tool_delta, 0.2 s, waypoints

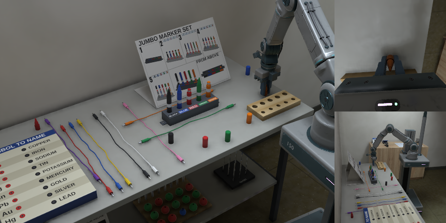R 412 1037 1611, 0 100 -1, 84 0 54, 19. Base. Camera 1055, -1 58 82, 100 2 0

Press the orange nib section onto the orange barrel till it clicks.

R500500500500500500481 B500500500
